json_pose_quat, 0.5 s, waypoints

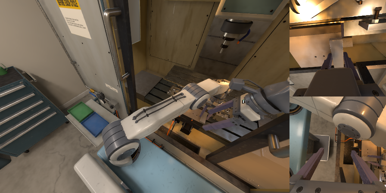R 533 -49 267, -3 41 -91, 100 -2 -4, 80. L 767 -87 11, -26 0 -97, 0 -100 0, 31. Camera 226 46 603, 56 40 -72, 57 -82 0
{"right": {"position": [0.533, -0.049, 0.267], "rotation": [0.161, -0.701, -0.681, -0.137], "gripper": 0.080}, "left": {"position": [0.767, -0.087, 0.011], "rotation": [0.002, -0.991, 0.000, 0.131], "gripper": 0.031}}

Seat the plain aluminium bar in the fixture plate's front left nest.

{"left": {"position": [0.770, -0.081, 0.047], "rotation": [-0.001, -0.991, -0.022, 0.131], "gripper": 0.021}}
